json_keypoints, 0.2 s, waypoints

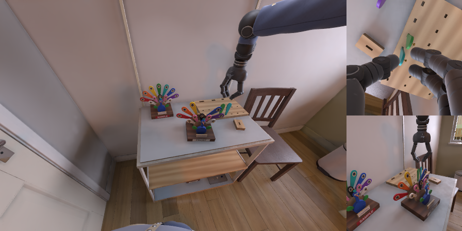R 804 -240 958, 3 -3 -100, 77 64 0, 15, tips 0 -19 176, 15 19 178, -15 18 178. Base. Camera 140 8 1336, 74 12 -66, 15 -99 0
{"arm": {"points": [801.0, -236.6, 1078.2, 790.5, -251.0, 958.2, 817.7, -228.5, 958.3], "thumb": [0.0, -19.2, 176.1], "index": [15.2, 18.7, 178.0], "middle": [-15.2, 18.4, 177.9]}, "base": [0.0, 0.0, 0.000]}

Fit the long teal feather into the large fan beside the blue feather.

{"arm": {"points": [811.5, -260.4, 1059.4, 799.8, -269.2, 939.0, 831.4, -253.4, 939.9], "thumb": [0.0, -19.5, 176.2], "index": [15.2, 18.8, 178.0], "middle": [-15.2, 18.5, 177.9]}}
